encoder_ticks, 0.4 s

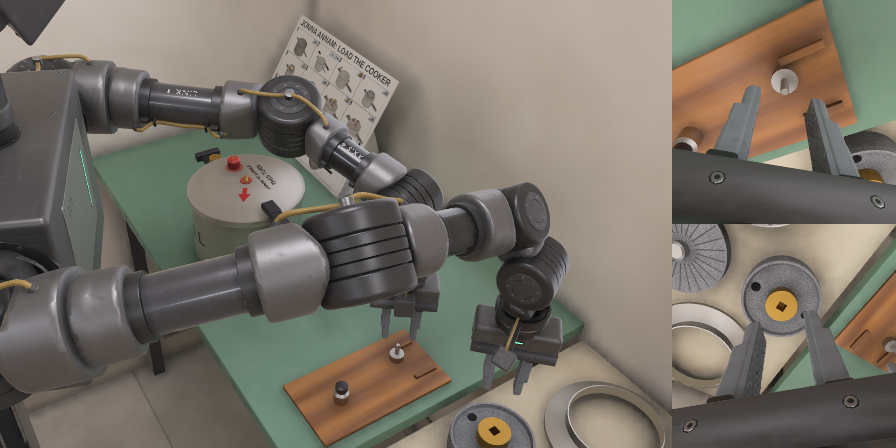R joints 107 7 -134 52 -65 38 71, 680 -220 198, 0 0 -100, -91 41 0, 32. L joints 89 -10 -112 49 -73 14 45, 603 4 79, 0 -1 -100, 96 -28 0, 37. Torso joints 741. Base. Camera 291 -803 988, 18 76 -62, 98 -20 3
3261,2126,524,2638,1305,2482,2861,32,3065,1938,778,2606,1220,2202,2558,37,741,0,0,2048

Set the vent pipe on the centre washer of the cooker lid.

3261,2126,524,2638,1305,2482,2860,32,3043,1924,761,2575,1234,2199,2548,37,741,0,0,2048
